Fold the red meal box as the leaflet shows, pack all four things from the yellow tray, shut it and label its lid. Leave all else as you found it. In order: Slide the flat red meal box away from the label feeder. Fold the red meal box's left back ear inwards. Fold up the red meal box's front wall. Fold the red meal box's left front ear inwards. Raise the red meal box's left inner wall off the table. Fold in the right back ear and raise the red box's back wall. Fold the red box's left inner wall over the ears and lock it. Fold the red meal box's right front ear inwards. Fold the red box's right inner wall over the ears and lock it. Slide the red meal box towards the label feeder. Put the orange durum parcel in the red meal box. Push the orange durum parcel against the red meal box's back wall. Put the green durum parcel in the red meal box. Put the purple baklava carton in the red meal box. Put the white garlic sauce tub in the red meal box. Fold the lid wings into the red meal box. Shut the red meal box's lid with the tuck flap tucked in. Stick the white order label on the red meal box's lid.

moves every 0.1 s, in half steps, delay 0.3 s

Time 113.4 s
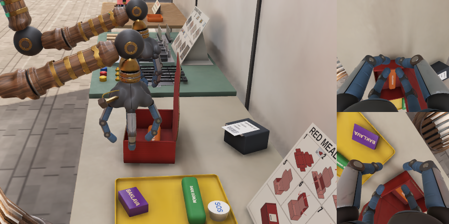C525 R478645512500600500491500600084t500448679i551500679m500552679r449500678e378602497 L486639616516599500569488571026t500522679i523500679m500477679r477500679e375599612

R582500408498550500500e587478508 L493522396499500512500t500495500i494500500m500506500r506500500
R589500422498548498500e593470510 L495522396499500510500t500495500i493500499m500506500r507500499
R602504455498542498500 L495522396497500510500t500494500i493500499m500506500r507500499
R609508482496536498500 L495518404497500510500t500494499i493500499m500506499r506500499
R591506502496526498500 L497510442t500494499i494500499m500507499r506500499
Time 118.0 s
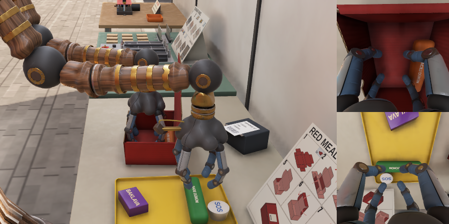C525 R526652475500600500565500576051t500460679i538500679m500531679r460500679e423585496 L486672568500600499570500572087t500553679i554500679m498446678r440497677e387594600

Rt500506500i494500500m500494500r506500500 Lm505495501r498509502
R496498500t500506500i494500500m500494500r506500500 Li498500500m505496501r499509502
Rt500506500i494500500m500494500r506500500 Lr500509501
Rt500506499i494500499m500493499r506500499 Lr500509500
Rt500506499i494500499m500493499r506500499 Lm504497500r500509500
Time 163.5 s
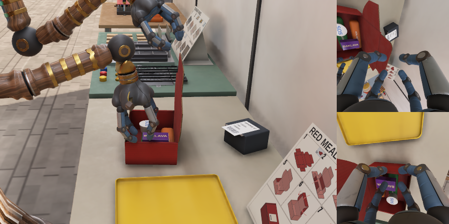C525 R484652535521598501429514569051t500464679i535500679m500535679r465500679e374602497 L509588586567568472550486585056t500538679i538500679m500463679r462500679e375599610

hold
hold
hold
hold
R500498502
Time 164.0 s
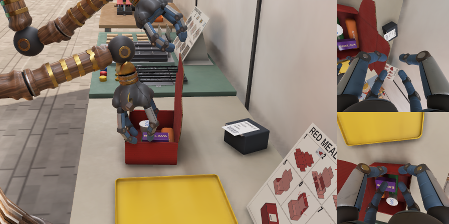C525 R484652534521598501429515569052t500464679i535500679m500535679r465500679e374602497 L510589585568568472550486585056t500538679i538500679m500463679r462500679e376599610

L498498502
hold
hold
hold
R502524500 L505520491504500504500
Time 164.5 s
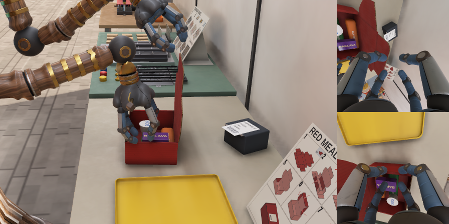C525 R485652535521598501429515569052t500464679i535500679m500535679r465500679e374602497 L511589586568568472550486585056t500538679i538500679m500463679r462500679e376599610

R508550501 L513540485507500505500
R510558501 L508550479504500504500
R508550501t500503500i498500500m500497500r503500500 L500552478t500497500i497500500m500503500r503500500
R504530500t500505500i496500500m500495500r505500500 L494544482502498496500t500491500i492500500m500509500r508500500
R500508500t500505500i496500500m500495500r506500500 L495530488501496492500t500488500i488500500m500512500r512500500
Rt500505500i495500500m500495500r506500500 L493518493501494488500t500496498i495500498m500505498r505500498
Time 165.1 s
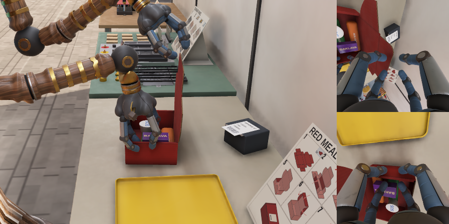C525 R486661535521598501429515569052t500464679i535500679m500535679r465500679e375602498 L513596583566570474550484585056t500538679i538500679m500463679r462500679e376598609

Rt500505500i495500500m500495500r506500500 L494506497500494482500t500491495i485500493m500515493r515500493
Rt500505500i495500500m500494500r506500500 L490508497500496474500t500482490i478500487m499525486r522500487
Rt500505500i495500500m500494500r506500500 L484510497501498466500t500477488i472500484m498531482r527500484
Rt500505500i495500500m500494500r506500500 L476512496500498458500i479502488m496525485r519500488
Rt500501500i500501500m500494500r506500500 L470512499500500452500t500485492i485505492m493516491r518499488
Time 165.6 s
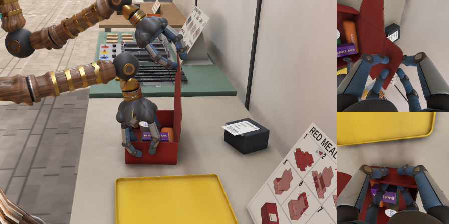C525 R487665535521598501429515569038t500472679i530500679m500529679r472500679e375602498 L512603580573565477546479586040t500530678i527500677m501471678r474500677e367601610

Rt500500499m500494499r506500499 L470512499501500448500t500489494i484503490m495516490r515499490
Rm500494499r507500499 L474512500501500446500
Rm500494500r506500500 L478510500500500454500
Rm500495500r505500500 L484508501499498466500
Rm500495500r506500500 L490506501497498472500
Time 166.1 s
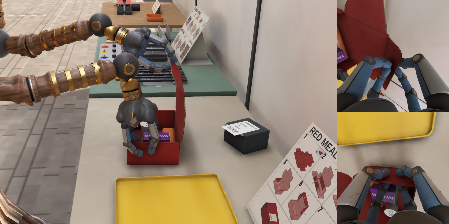C525 R487665535521598501429515569027t500474680i526500679m500520679r481500679e375602498 L507606580591535477536462585015t500519673i515497671m505484672r485501671e342603613

Rm500494500r506500500 L490506499498500474500
Rm500495500r501500500 L490506501500500474500
Rm500494500r500500499 L490506503500498474500
Rt500505498i494500498m500493496r509501495 L490506503498498474500i485503490m496515490
Rt500514493i481500490m500481487r523501486 L494502501499500486500t500493496i488503493m496512493r511499493
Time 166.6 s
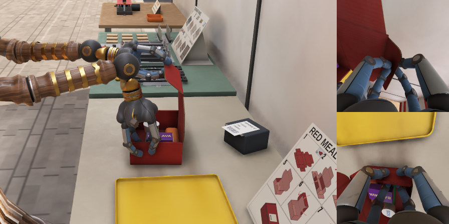C525 R487665535521598501429515569020t500474679i527500679m500513680r488500680e375602498 L503609579597507475525452584015t500519673i515497671m505485671r485501672e333602618

Rt500520489i472500484m501473480r532501479 L500494500498500502500t500502501i500503500m496500500r499499500
Rt500509496i488501494m500486492r514500492 L504486500497500516500t500511505i513503506m496487506r486499506
Rt500497501i505502502m499501501r497500501 L508484497498500526500t500513505i517503507m496483507r483499506
R498498498500498500500t500496501i507503502m499502501r496500501 L508486499501502530500t500512504i519503507m495481507r483499506e512502475
Rt500496501i507502502m500502501r496499501 L508488501499502534500t500509503i509501503m498491503r492500503e525504488
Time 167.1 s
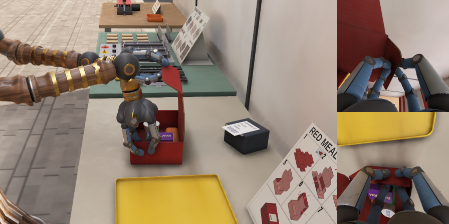C525 R487665535521598501429515569014t500476678i522498677m500510679r490499679e375602498 L502610580597497475520449583015t500520674i516497671m505485672r484501672e333601624

Rt500496500i505501501m500502500r497499500 L510486499499502538500i503500501m499497501
Rt500496500i505500501m501503500r497500500 L514482503502502542500i499500500m500501500r501500500
R498498500t500492500i509500500m501514499r487500499 L514478503502504546500t500499500
Rt500490500i511500500m501521499r480501499 L499462510502506540500t500497499
Rt500494500i508500500m501523500r483501499 L480438524503508532500t500498499i501500500m500499500r499500500
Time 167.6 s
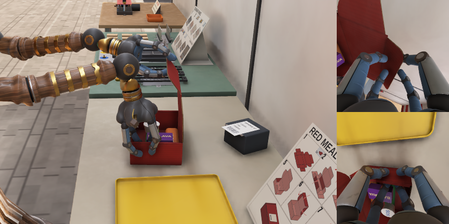C525 R487665535521598501428515568022t500472679i528500679m499513680r485499680e375602498 L505607580593525474535457583050t500536680i534500679m500466679r466500679e337602617

R496492500t500499500i503500501m501518500 L470434545503510532500t500504499i507500500m500493500r493500500
R492482501t500503500i498500500m501512499 L470446571501512536500
R488458501i496500500m501506500r499500500 L474466593502514542500
R484430499m501503500 L480482608500514546500
R485408489504500500500t500496500i503500500m500503501r495500500 L496504607501516550500
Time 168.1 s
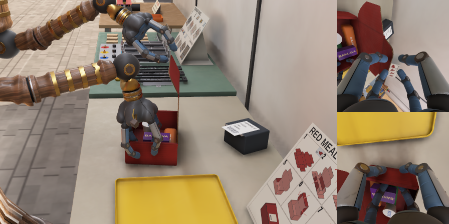C525 R487665535521598501428515568053t500462679i539500679m500535679r466500679e375602498 L503596585577556470553471580051t500536679i535500679m500465679r466500679e354602613

R489398473510498501500m500500501 L517530597501516552500
R496392454518496502500 L537552573501516550500
R501388440524494502500 L550572544500514544500
R510392433528494503500 L546574518503508530500
R529400439530494503500 L530564495503502512500
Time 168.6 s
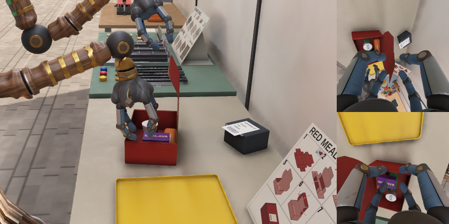C525 R484645533521598505428512568060t500462679i538500679m500541679r462500679e373602497 L499596612542582461570498572060t500539679i540500679m500460679r460500679e386595613

R556412451530494501500 L513544489
R583432464528494501500 L503522492
R593460481522494502500
R588490500512498501500
R565506510504500500500
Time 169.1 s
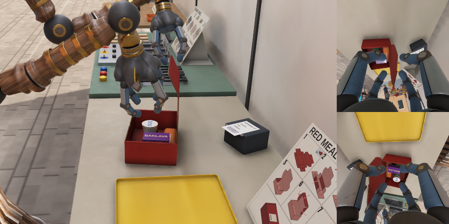C525 R491617519519593531424494565060t500460679i540500679m500540679r460500679e385601495 L508614617519589459573515567060t500539679i540500679m500460679r460500679e402588615

R537510511
R515506507
R502502502
R498500500
L498498500
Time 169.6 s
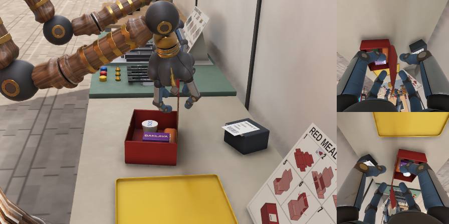C525 R511614518516589542423485562060t500460679i540500679m500540679r460500679e405595496 L509615617520589459573514567060t500539679i540500679m500460679r460500679e401588615

hold
R492510503502504498500 L505510493500504498500
R481530508501510492500 L516530478499512494500
R481546514499512492500t500506500i494500500m500494500r506500500 L519544470501512492500t500494500i495500500m500506500r506500500
R496550520t500512500i488500500m500488500r511500500 L516548472t500489500i489500500m500511500r512500500
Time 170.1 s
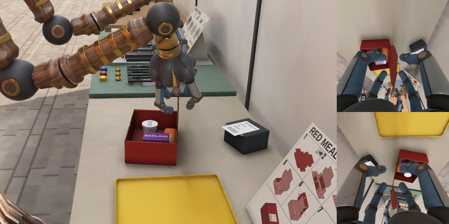C525 R512614518517589542423486562060t500460679i540500679m500540679r460500679e405595496 L509614617520589459573514567060t500539679i540500679m500460679r460500679e401588615

R506544522t500513500i487500500m500487500r512500500 L510546477t500488500i488500500m500512500r513500500
R510536517t500512500i487500500m500486500r513500500 L509538483t500488500i488500500m500513500r513500500
R505522512500502498500t500506499i494500499m500493499r506500499 L503524490500498498500t500497499i496500498m500505498r505500498e499500490
R499508506502506498500t500504499i495500499m500495499r506500499 L497508494498494500500t500489495i485500493m500516492r516500492
R488500503502522502500t500504498i494500497m500494497r505500497 L489500495498478502500t500497500i496500500m500503500r503500500
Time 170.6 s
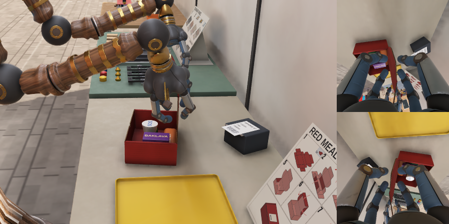C525 R511626522523588541426489567040t500471679i531500679m500531680r469500679e396598496 L513626610521589458578511562041t500530679i531500679m500469679r470500679e401589614

R482498504503544506500t500501500i498500500m500498500r502500500 L482498496498456504500t500494498i493500497m500507497r508500497
R477498508505558508500t500501500i498500499m500497499r502500499 L475498492497442506500t500490494i486500492m500514492r516500491
R477498510507562507500t500504498i494500497m500493497r506500497 L475498492495438507500t500492495i489500493m500512493r513500492
R479498512507560505500t500499501i497500501m500497501r502500501 L477498492495440507500t500489493i485500491m500516490r515500490
R479500512507558505500m500502502r506500502 L479498490493440507500t500489493i488500492m497517489r513499491
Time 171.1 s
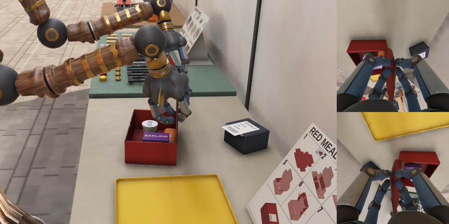C525 R510629524528588537440486579022t500479678i521500678m500520678r478500677e391599497 L513629608526588461565513575019t500520678i520500677m500481677r481500677e395591611

R477500516507558505500i499500502m499504501r500500502 L479500486493442507500m495517490
R478500518509558505500i496500500r504500500 L478498482492444505500t500487491i485500489m494519487r514498490
R476502522508556503500t500507497i493500497m499492497r506500497 L478498480490442503500t500486491i483500489m494519487r515498489
R478502524508556503500t500516492i482500489m499478489r519500489 L478498480490442503500m494519487
R478502524510556501500t500524486i473500480m500468480r528500480 L480500478492444499500i483500489
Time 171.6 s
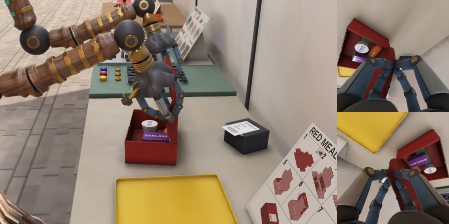C525 R505629527541589522493479597024t500476680i518500679m501520679r483500679e379601496 L507629606538589475513521597009t500516675i512500671m503487673r490501672e381597608

R480502528510556495500t500522486i475501481m498471480r528501479 L482500474491444495500i483500488
R482504528509556493500t500513492i482501488m497481488r519502487 L479502472489444493500
R483504530511556491500m498480487r520502487 L481504472489444491500m498519486
R483506532511552489500t500514491i479501485m499477484r523503484 L481506472489448489500
R481508530509548487500t500516489i476500482m499474481r526503481 L480508474491452487500t501488493i483501488m498519487r516497490
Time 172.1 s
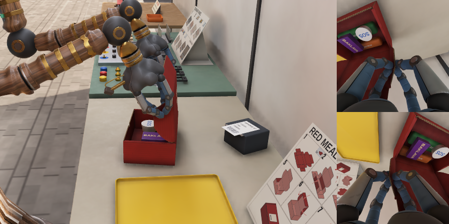C525 R500630532548588506544470585008t500484676i510499674m502511675r490499675e373602496 L502630601547588491461529587007t500515674i511500671m502488673r490501672e369600608

R472516523506532479500t500516490 L472516482492468479500
R463526511501508468500r526504481 L463526493497492466500
R454536504496492460500t500515491i477500483e400498441 L456534500500506458500
R454544500494488454500 L454542504504510453500e380494569
R458550498494488452500m500474481r526505481 L458546506504512451500t501490493i484501489m499519486e392486572
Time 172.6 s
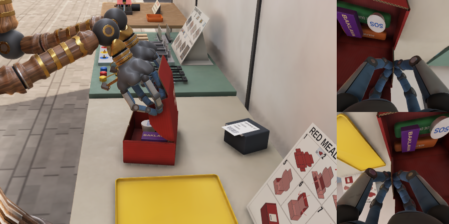C525 R496632538558581490571456554006t500485675i509500674m501511675r489498675e367602496 L497632595558581506432544559006t500513673i511499671m501488672r489501672e357602610

R466548497492490459500 L466544505504512457500r516496489e417484554
R478542498493492468500 L476536504505508465500e444488525
R484536499494492474500t500514491m499475482r526505481 L484528503505506471500m499518487
R486534497494492476500e490494477 L484526501504506476500m499519486
R486534497494494478500e502496474 L484524501504506476500t500492495i488500492m499514491r512497492
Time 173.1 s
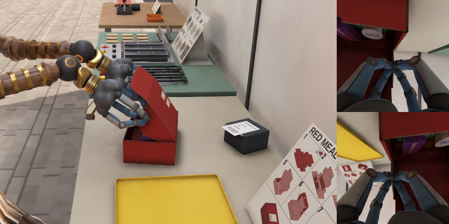C525 R485641538586551492545435562006t500486676i510500674m501511675r490498675e343600481 L487641596586552503459565564005t500514674i511499671m501489672r489502672e329600626

R490530497496496482500e505498484 L486520501504506480500t500497498i496500497m500505497r504499497
R492522497497496486500t500513492m500474481r526506481e501500494 L490516499505504486500t500501500i501500500m500499500r499500500
R496514498 L494508499t500501500m500499500
R500508498498498498500 L494500499t500501500i501500500m500498500r498499500
R500504498i476499483m499473480r526507481 L484494499500498500500
